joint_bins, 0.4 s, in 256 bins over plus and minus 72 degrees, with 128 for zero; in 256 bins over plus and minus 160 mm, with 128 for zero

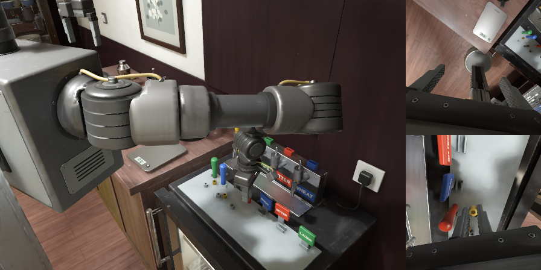R joints 83 52 -117 108 -60 -14 54, 428 -367 94, 1 0 -100, -100 0 -1, 16. L joints 169 15 -144 122 -33 54 -172, 383 185 559, 0 0 -100, 0 -100 0, 110. Torso joints 939. Base. Camera -229 -616 766, 72 45 -53, 50 -86 -4

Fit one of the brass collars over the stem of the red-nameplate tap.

148 128 135 123 110 148 125 29 128 128 128 128 128 128 128 255 128 128 128 128
